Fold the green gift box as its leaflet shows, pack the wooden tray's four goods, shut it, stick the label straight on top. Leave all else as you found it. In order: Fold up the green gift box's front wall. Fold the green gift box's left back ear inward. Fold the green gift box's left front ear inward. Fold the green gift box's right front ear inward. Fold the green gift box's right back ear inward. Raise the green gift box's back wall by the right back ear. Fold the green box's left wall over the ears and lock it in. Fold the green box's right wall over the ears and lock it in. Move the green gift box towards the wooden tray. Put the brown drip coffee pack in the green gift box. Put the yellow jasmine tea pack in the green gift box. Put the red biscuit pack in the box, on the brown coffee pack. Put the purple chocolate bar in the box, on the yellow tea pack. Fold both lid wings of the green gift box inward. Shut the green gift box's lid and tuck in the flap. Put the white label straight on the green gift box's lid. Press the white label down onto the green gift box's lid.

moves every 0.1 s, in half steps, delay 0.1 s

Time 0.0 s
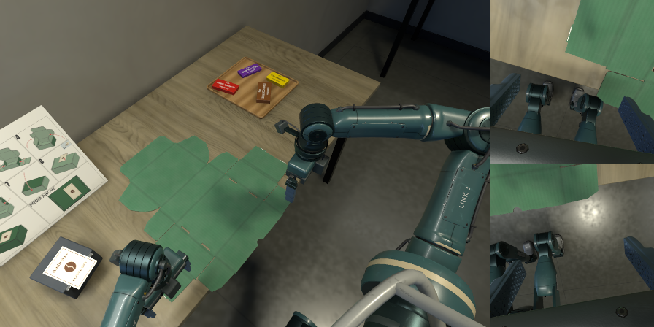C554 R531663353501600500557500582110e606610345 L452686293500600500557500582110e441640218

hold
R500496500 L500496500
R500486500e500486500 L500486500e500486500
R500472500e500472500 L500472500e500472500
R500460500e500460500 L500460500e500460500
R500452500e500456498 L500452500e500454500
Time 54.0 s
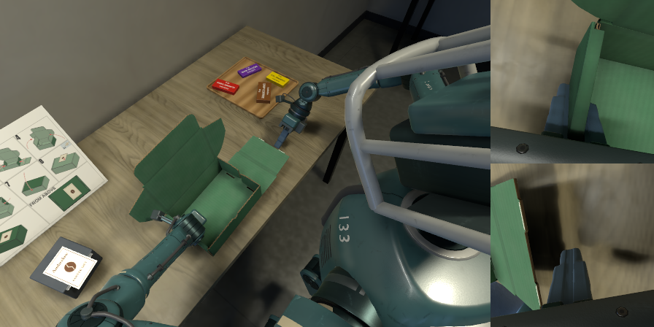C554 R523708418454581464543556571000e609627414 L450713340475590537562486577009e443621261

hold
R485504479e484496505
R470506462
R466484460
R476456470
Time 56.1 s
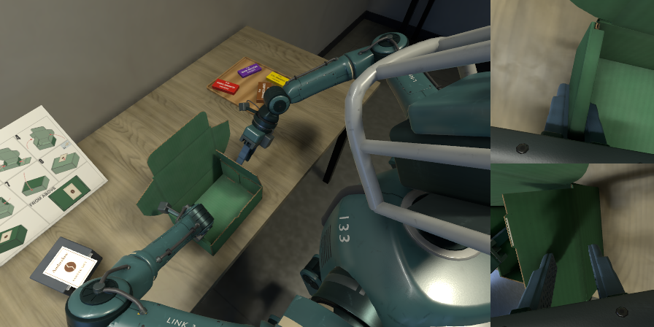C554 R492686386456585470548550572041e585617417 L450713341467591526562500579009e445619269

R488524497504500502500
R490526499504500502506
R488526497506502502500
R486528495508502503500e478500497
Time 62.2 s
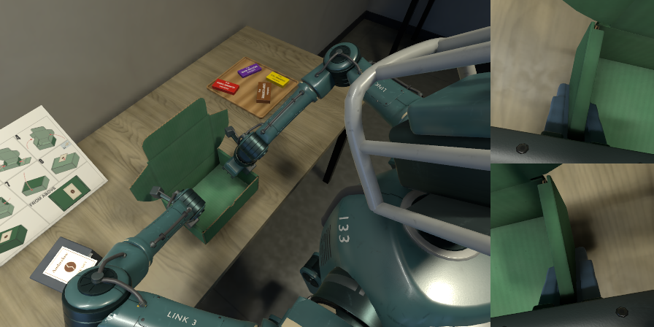C554 R484705393469590529567499574009e557618409 L446705347467590527565501576009e445614272

B501493503
B502488505
B503484506
B504480507
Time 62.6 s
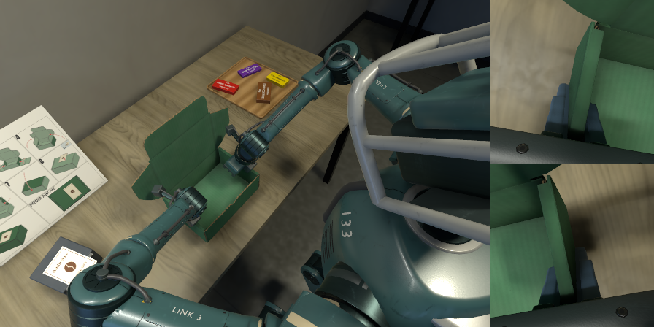C554 R485705395468590529566499575009e557618411 L447705349467590527564500577009e447614273

B504477508
B504474509
B505472510
B506469512
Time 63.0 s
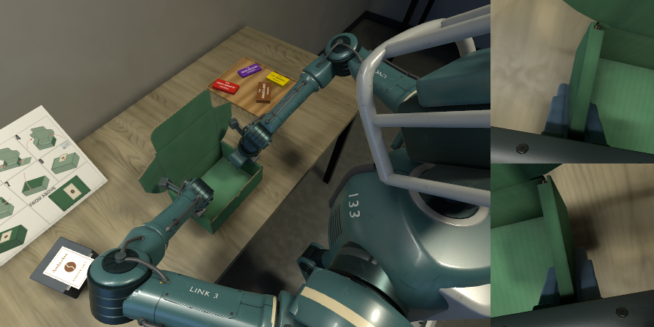C554 R487705402468590528564499577009e559618419 L450705355466590526562500578009e452614278

B506466513
B506464513
B507462514
B507461514
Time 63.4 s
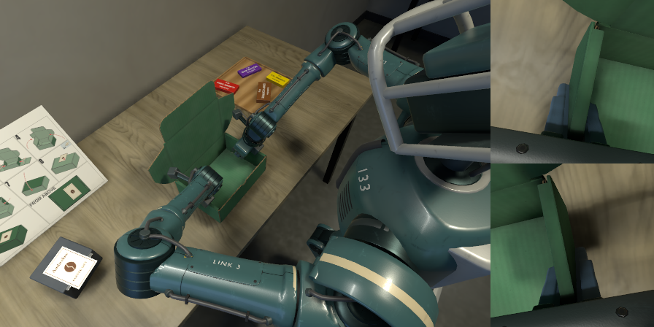C554 R490705412467590527561499579009e561618431 L455705364465590525559501580009e459614287

B507460515
B507461515
B508461515
B508461514
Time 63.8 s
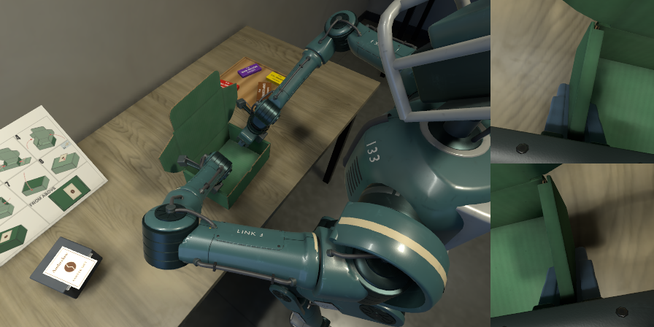C554 R492705424466590525558499582009e563618446 L460705374464590523556501583009e467614297

B507461514
B506462514
B506465513
B506467512
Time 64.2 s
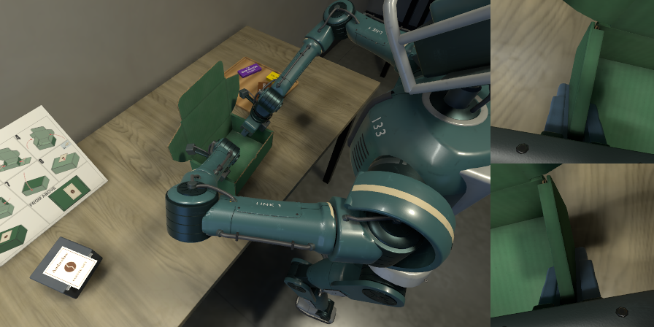C554 R495705435465590524554499584009e564618460 L464705384463590522552501585009e474614307

B506469512
B505471511
B505474509
B504478508
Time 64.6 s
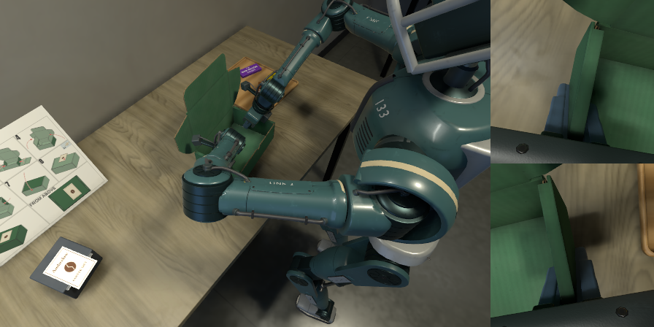C554 R496705444464590522551499586009e565618472 L467705392463590521550501587009e480614316

B503481507
B502485506
B502489504
B501493502
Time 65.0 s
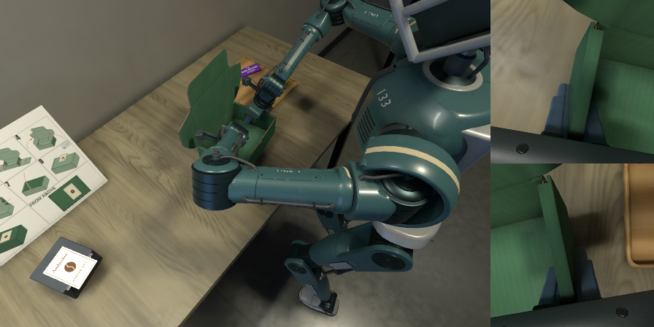C554 R497705449463590522550499587009e565618479 L469705396462590520548501588009e483614322

hold
hold
hold
hold
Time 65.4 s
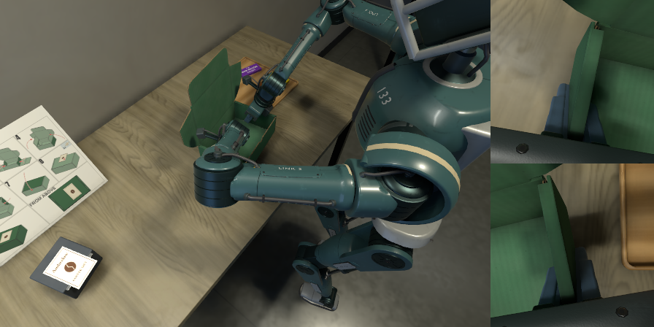C554 R497705450463590522550499587009e565618481 L469705397462590520548501588009e484614323

hold
R500518500500500500500 L500518500
R500534498 L500534500
R502540498 L502540500
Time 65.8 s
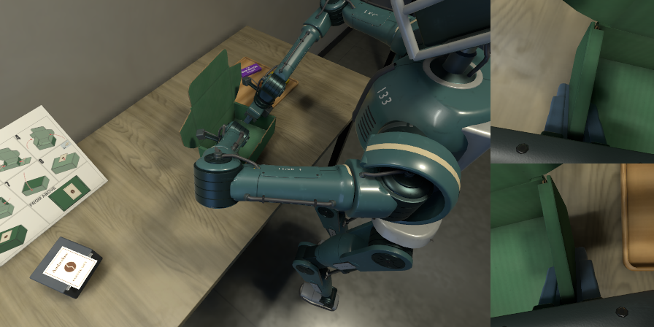C554 R497707450463590522550499587009e565619480 L469707397462591520548500588009e484615323

R500528500 L500530500
R500516498
L500506500
hold
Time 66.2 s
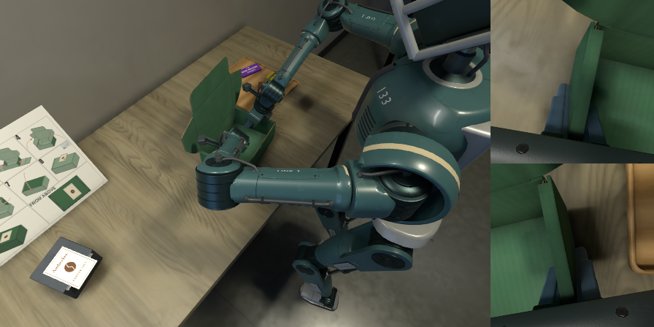C554 R497712450464591522550499587009e564623479 L469713397463591520548500588009e484619324

hold
R500500500500500500510 L500500500500500500510
R500496500500500502514 L500496500500500500514
R500486502 L500486500
R500470502 L500470500
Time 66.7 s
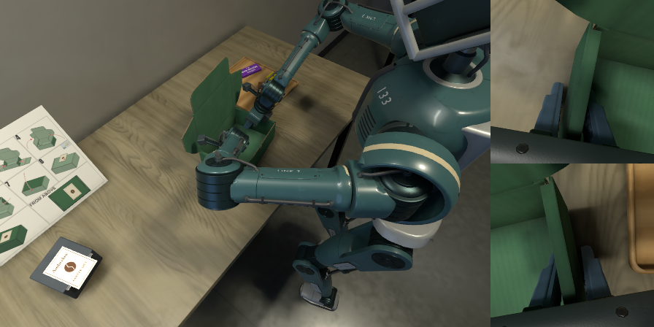C554 R497712450463591522550499587023e564623479 L469712397463591520548500588023e484619324

R502434500e507454510 L502436498e497454486
R506406502500502500507e513436513 L502406496e500434476
R513398513498512498500 L501398488502506496500e503432460
R524408526496528496515 L499408478503514488504
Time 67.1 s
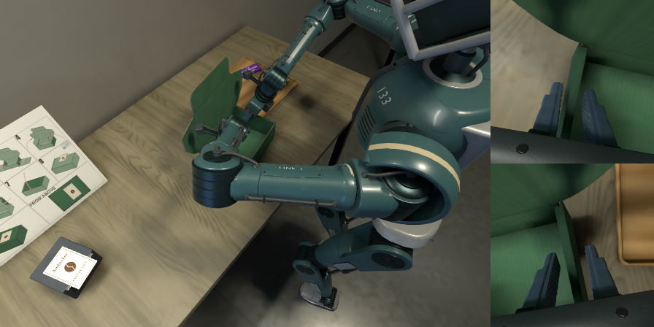C554 R498697450463590522551500586030e566615482 L469697397463591520548500588023e484611321

R543432549494546496500 L496424466507522482500
R558464568496558496522 L493440457509530481500
R559496582498564496500e543494525 L488450461513534483500
R551516585500564496523e533500518 L486456467517536487505
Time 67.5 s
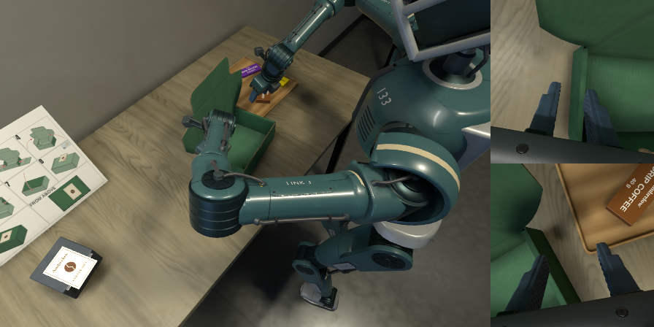C554 R508685461474592529577501564058e575607487 L468682389479593530562489578027e486602305

R536530590498562498500 L482462471519536491500
R520540587492560499510 L482466473518536493500
R500546588486562499500 L480470475518536497500
R483548583484560497500 L479476477520536501506
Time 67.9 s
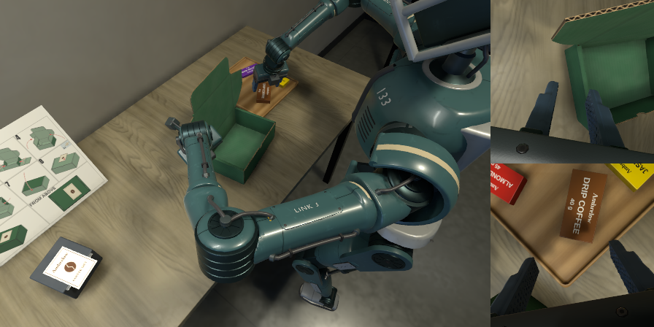C554 R514691479490594534597502524079e581610490 L465674383495589546578475557032e490604290

R474536562486546497500 L479478477522538505500
R479524539490530497500 L478480475522540507503
R489512517494514498500 L478482475521540509500
L477484479521542511504
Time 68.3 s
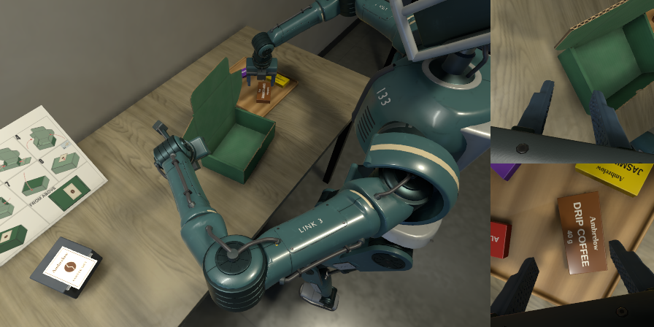C554 R510698491502597526600500493079e577616489 L460669378506580559591471529041e493610281

L475486482521544515500e500518498
L473486486521548519500
L470486502521554521500
L465486520521558523500
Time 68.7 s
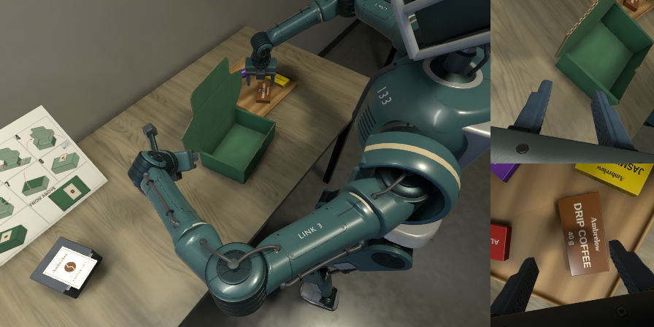C554 R510698491502597526600500493079e577617488 L455666375519572567598480494045e494615280

L463488540516556525500
L467490550514550525500
L482492537509530517500
hold
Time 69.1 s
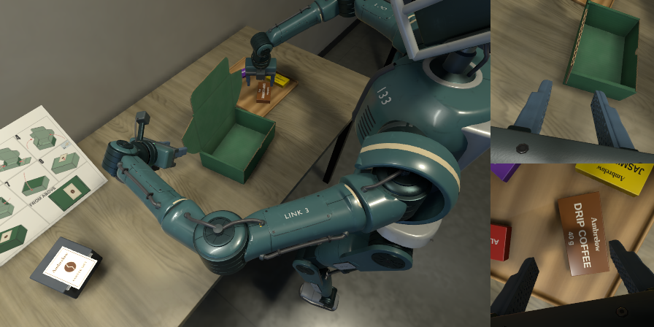C554 R510698491502597526600500493079e577617488 L448663383533568566590498456045e487619296

L498500500500500502500
hold
hold
L500500500
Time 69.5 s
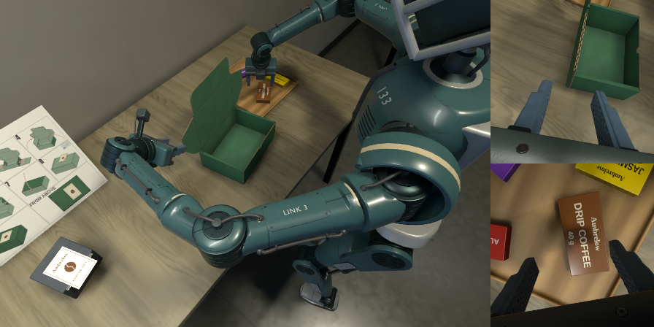C554 R510698491502597526600500493079e577617488 L448663384533568565589500455045e487620299

hold
L500500498
L500500498
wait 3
R511524513500504500492
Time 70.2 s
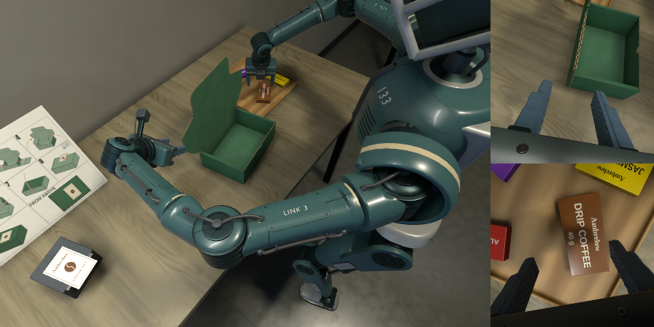C554 R510698491502597526600500493079e577617488 L448663383533568565589500455045e487619298

R522546525500508500500
R524554526500508500500e506518502
R515548515500506500500
R506540504
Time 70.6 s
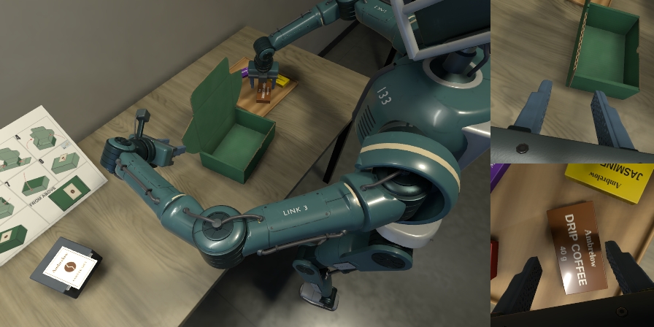C554 R514706495503597526599500489071e578620489 L448663383533568565589500455045e487619298

R502536502500502500500
R500522500
hold
R500500500
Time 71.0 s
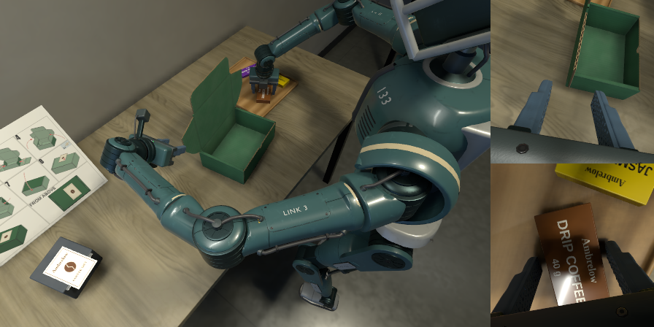C554 R515713496503597526599500487071e577623488 L448663383533568565589500455045e487619298

hold
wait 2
R500500500500500500497
R500500500500500500496
hold
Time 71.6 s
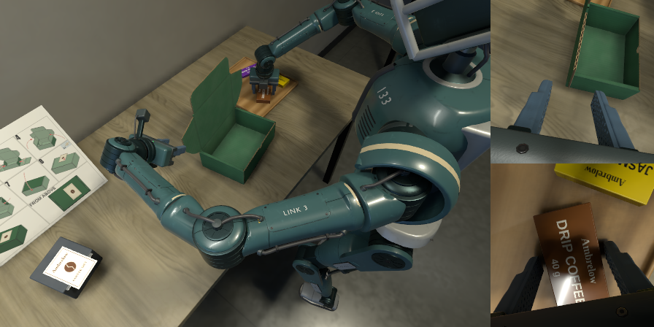C554 R515713496503597526599500487067e577623488 L448663383533568565589500455045e487619298

R500500500500500500497
hold
R500500500500500500497
hold
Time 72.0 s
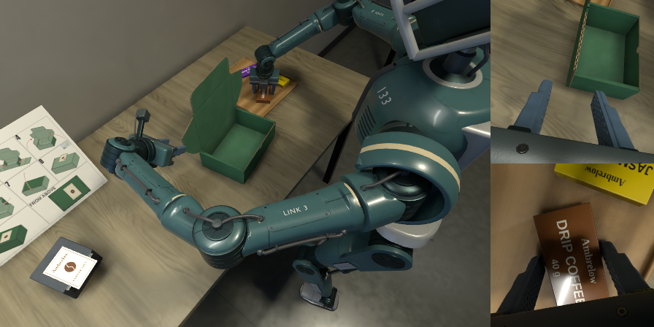C554 R515713496503597526599500487061e577623488 L448663383533568565589500455045e487619298

R500500500500500500497
hold
R500500500500500500497
hold
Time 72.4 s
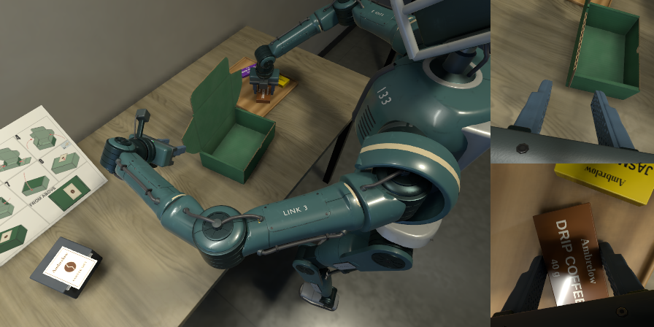C554 R515713496503597526599500487056e577623488 L448663383533568565589500455045e487619298

R500500500500500500497
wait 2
R500484500
R500456500
R499438486502492502500
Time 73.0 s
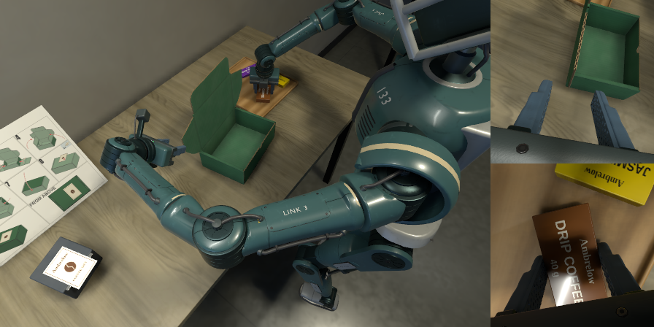C554 R515711496503597526599500487055e577623488 L448663383533568565589500455045e487620298

R501440458502476502500
R503446428500460502500e513464509
R504450408496448502500e514466507 Le498492502
R502452398492440501500e512470505
